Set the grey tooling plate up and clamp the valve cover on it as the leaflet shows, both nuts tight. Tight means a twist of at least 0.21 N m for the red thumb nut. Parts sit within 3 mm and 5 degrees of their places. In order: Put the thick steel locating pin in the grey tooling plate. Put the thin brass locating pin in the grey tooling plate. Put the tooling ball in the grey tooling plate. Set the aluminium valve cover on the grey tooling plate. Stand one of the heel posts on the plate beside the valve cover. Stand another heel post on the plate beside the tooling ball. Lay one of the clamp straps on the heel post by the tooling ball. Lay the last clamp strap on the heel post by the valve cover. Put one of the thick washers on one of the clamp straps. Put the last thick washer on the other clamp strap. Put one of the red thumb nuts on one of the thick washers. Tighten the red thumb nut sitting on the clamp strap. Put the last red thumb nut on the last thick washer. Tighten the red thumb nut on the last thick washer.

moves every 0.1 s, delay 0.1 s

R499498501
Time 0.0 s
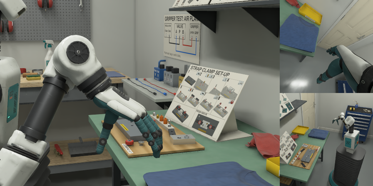C511 R495565434500600500600500498097t515488623i521606624m504606625r487607622l472604602e429582416

R499496501
R499491502e498493499
R499485502500500499500e497488501
R498478501e495481501
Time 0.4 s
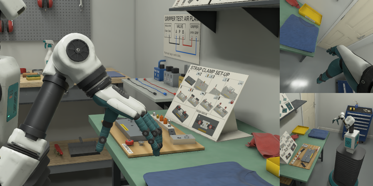C511 R495562434501600500600499498097t515488623i521606624m504606625r487607622l472604602e430580416

R496471501500500498500e495476500
R495461501500500497500e498470499
R494461502e498470499
R495465502500500498500e496472499
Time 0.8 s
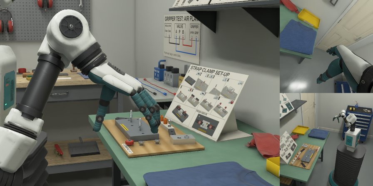C511 R494550434503600501600497498097t515488623i521606624m504606625r487607622l472604602e429572416

R496470502500500498500e494474498
R497470502e495475498
R496469501500500498500e495473498
R496470502e494475497
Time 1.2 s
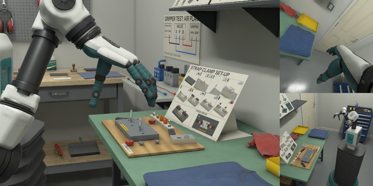C511 R492536434506600501600494499097t515488623i521606624m504606625r487607622l472604602e429558417

R496470502499500498500e494474497
R497469502e495473497
R497468502500500499500e494472497
R497469502500500499500e494472497
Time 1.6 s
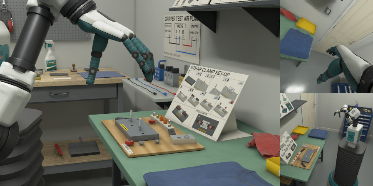C511 R491526434508600500600492499097t515488623i521606624m504606625r487607622l472604602e428551417

R498470502e494473497
R498471502e495473497
R498471502500500499500e495473496
R498474502e494476496
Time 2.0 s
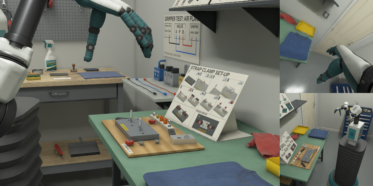C511 R490512434510600501600490499097t515488623i521606624m504606625r487607622l472604602e428537417

R499480502e492479496
R500487502e490484494
R500493501
hold
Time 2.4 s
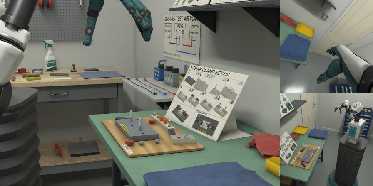C511 R490507434510599500599490499097t515488623i521606624m504606625r487607622l472604602e426531417

hold
hold
hold
hold
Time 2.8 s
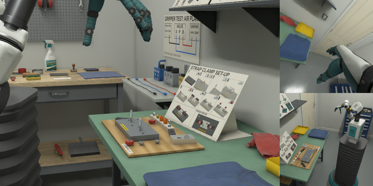C511 R490507434510599501599490499097t515488623i521606624m504606625r487607622l472604602e426531416

B500501502
B502505509
B504511519
B506516530
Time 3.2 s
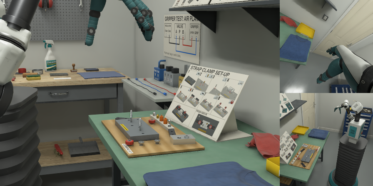C511 R491507437510599501599490500097t515488623i521606624m504606625r487607622l472604602e427531418

B508521539
B509526548
B510531556
B511535563
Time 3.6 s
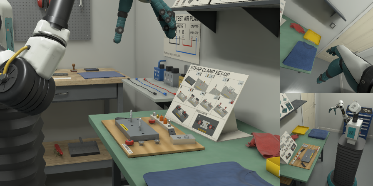C511 R508507467510599502598490515097t515488623i521606624m504606625r487607622l472604602e448531440

B512538569
B513541575
B514542578
B514544579
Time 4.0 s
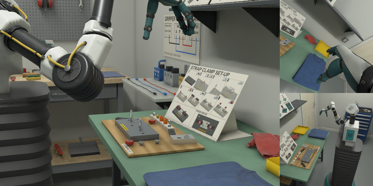C511 R521507507509599504594490534097t515488623i521606624m504606625r487607622l472604602e465531464

B514544580
B513544580
R497497501 B513543578
B513541574
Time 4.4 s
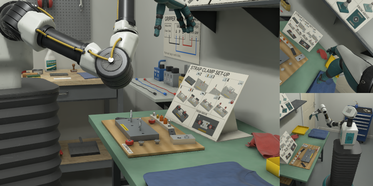C511 R526507567508600506581490558097t515488623i521606624m504606625r487607622l472604602e485531515

B512538569
B511534563
B510530556
B509526549
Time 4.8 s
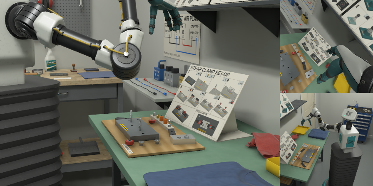C511 R521507606507600507570490571097t515488623i521606624m504606625r487607622l472604602e489531543

B507521539
B506517530
B504511520
B502505510
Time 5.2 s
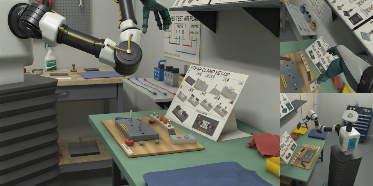C511 R514507630506600508562490578097t515488623i521606624m504606625r487607622l472604602e490531565

hold
hold
hold
hold
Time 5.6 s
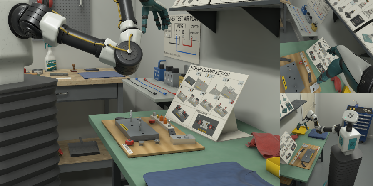C511 R514507631506599508561490579097t515488623i521606624m504606625r487607622l472604602e489531569

hold
hold
hold
hold
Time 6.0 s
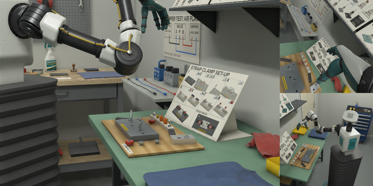C511 R514507631506599508561490579097t515488623i521606624m504606625r487607622l472604602e489531570

hold
hold
Ri501500500r500487501l500497502
Ri502500500m501500500r500460494l502476507
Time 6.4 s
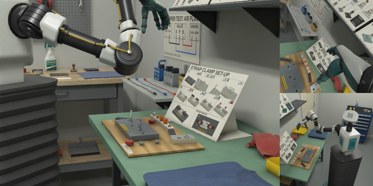C511 R514507631506599508561490579097t515488623i521606624m504606625r487604622l472604603e489531570

Ri502500500m502500500r502439468l506444494
Rm502500500r503449451l507439465
Rr502476453l504462454
R498498501r501495474l501490464
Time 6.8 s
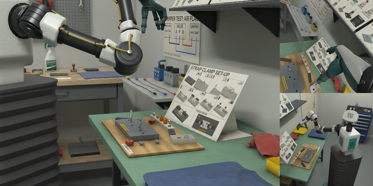C511 R514507631506599508561490579097t515488623i523606624m506606625r490541583l478540585e489531570

Rl500501488
Rt500502501i501497501m500498500r500500497l501501495
R505501508503503501500t500512501i501485501m500488500
R515506516506507504500
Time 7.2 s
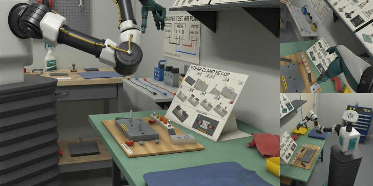C511 R514507632505599510562489578095t515491624i524600626m506603625r490540566l479539561e489532571

R526516527509511507500t500513501i500489500m500488500
R533524535511515508500t500512500i500490500m500488500
R535534539511518508500t500513500i500488500m500488500
R533540539508519508500t500511500i500489500m500488500
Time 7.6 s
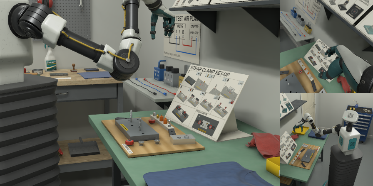C511 R527517645497597524577487562062t515508625i524583626m506586625r490540566l479539560e484541585

R526546537505518507500t500511500i500488500m500488500
R520551536502517506500t500510500i500489500m500488500
R512555534499515504500t500509500i500494500m500489500
R505556533496514503500t500504500i500496500m500495500
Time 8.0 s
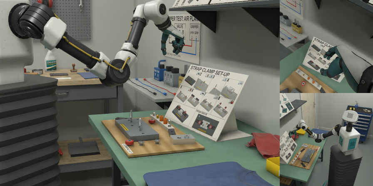C511 R536535659493596528589493544038t515519625i524571626m506573625r490540566l479539560e476548597

R497556532493511501500t500503500m500497500
R490558532491509500500t500501500
R482556532490507499500t501511497i499494498m500494498r500500499l500500498
R475554533489505498500t500502500i500499500m500499500r500500501l500500499
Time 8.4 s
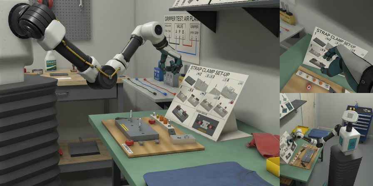C511 R534562673495598518595500530028t515525624i524568625m506568625r490540566l479539560e459555614

R470549532489502497500m500501500
R467546531489499496500t499497501r500500501l500500501
R471541525491498496500i500501500
R480536516494499498500
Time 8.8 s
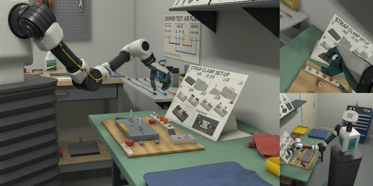C511 R522582685499600503595500530028t515526624i524568626m506568625r490540566l478539560e444558623

R489534507497500499500
R495534502
R498531500
R499527500
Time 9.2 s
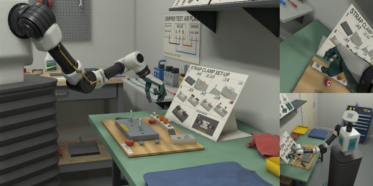C511 R519595687500600500595500530028t515526624i524568625m506569625r490540566l478539560e441559623

R498518500
R498509500
R499501500
hold
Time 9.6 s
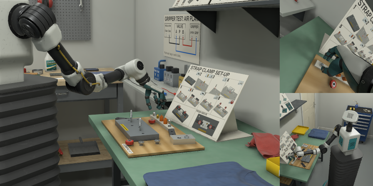C511 R519602687500600500595500530028t515526624i524568625m506569625r490540566l478539560e440561622

R499498500
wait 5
R497496500
hold
hold
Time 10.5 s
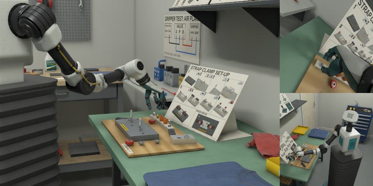C511 R519602687500600500595500530028t515526624i524568625m506569625r490540566l478539560e440561622

hold
R499505498
R498512496t500505500i500495500m500495500
R498516496
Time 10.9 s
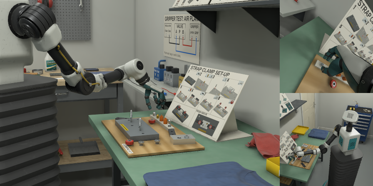C511 R519603687500600500595500530028t515526624i524568625m506568625r490540566l478539560e440561621

R499513499500499499500t500501500i500498500m500498500
R499508500t500504499i499498499m500498499r500500499l501500499
R498502500500500500500t500499500i500499500m501500500l501500500
Rt500504499i500497499m500498499l501500499
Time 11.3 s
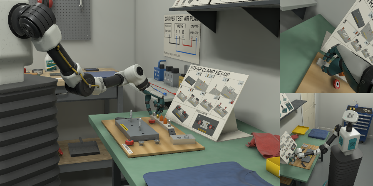C511 R519608686500600500595500531019t515530624i523563625m506564625r490540566l479539559e440562621

Rt500502501i500497501m500497501l500500501
Rt500503500i500496500m500496500
Rt500503501i500496501m500496501
Rt500504500i500494500m500495500
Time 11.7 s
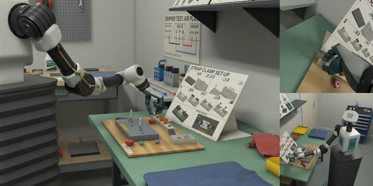C511 R519608686500600500595500530013t515533624i524560626m506561625r490540566l479539560e440562621

Rt500504500i500494500m500495500
Rt500501499i500497499m500499499
Rt500506498i499497498m500498498l500500499
Rt501511497i499496498m500497498r500500497l501500497
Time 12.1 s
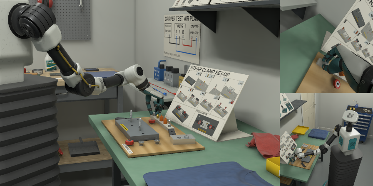C511 R519608686500600500595500530009t515534625i524557626m506558626r490540566l479539560e440562621

Rt501513496i499494498m500495498
Rr500500497l501501497
Rm499494498r500500497l501500497
Ri498494498
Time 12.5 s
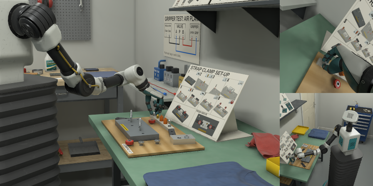C511 R519608686500600500595500530007t515536624i525556626m507559625r490540563l479540557e440562621

Rr500500497l500500498
hold
R499492500t502510497r500501497l500500498
R499480499
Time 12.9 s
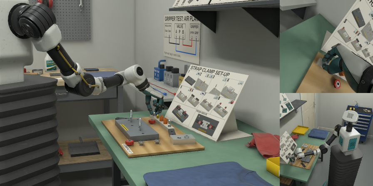C511 R519608686500600500595500530007t515536624i524556626m506558625r490540559l479540554e440562621

R498470499r500501498l500501498
R497466496500499500500
R492471487500497500500
R486478473500495500500r500501499l500501499
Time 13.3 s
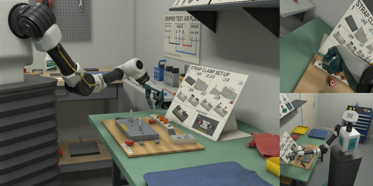C511 R518599686500600500595500531007t515536624i524557626m506558625r490541557l478540552e440562621

R480488460499493500500
R476493452499491500500
R473497448500490500500t501510497r499501499l500501499
R473499447500489500500
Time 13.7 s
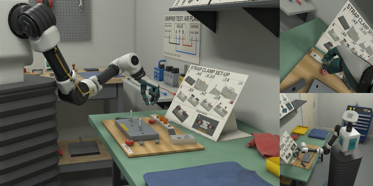C511 R510593669500600500591500541007t515536624i524557626m506558625r490542556l478541551e432574605

R473499447500489500500
R473499446499490501500
R474501449499491501500
R476504453499491500500
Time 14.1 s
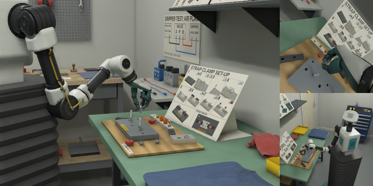C511 R500593647500600500584500554007t515536624i524556626m506558625r490542556l478542551e426581582

R481510464500492500500
R489517479
R495517492
R498511499499500501500
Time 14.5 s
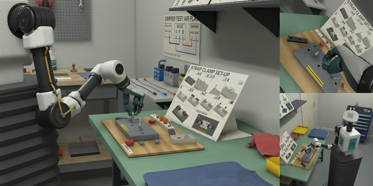C511 R493597634501600500579499561007t515536624i524556626m506558625r490542556l478542551e424582567

R499504501
hold
hold
hold
